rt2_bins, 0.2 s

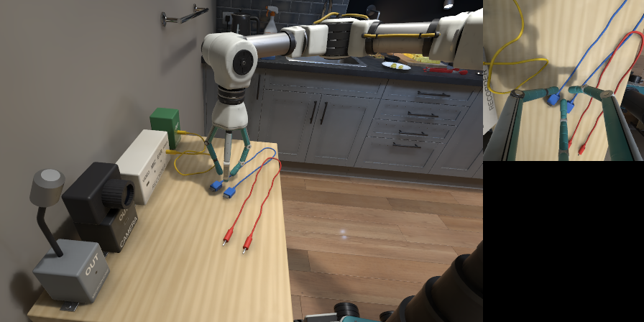R 573 -177 32, 2 3 -100, -93 37 -1, 23, tips 0 -18 200, 16 9 199, -15 9 200. Camera 481 338 445, 9 -81 -58, -99 -15 6

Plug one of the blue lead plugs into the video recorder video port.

0 131 134 124 128 128 128 221 128 128 128 128 128 128 128 128 128
